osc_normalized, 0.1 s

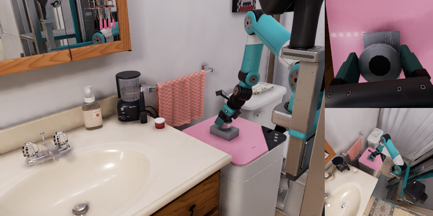R 658 -237 80, 48 7 -87, 13 -99 -1, 75. Camera -82 743 679, 71 -58 -40, -65 -76 -5

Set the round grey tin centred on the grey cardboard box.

[0.000, -0.002, -0.032, 0.000, 0.000, 0.000, -0.47]
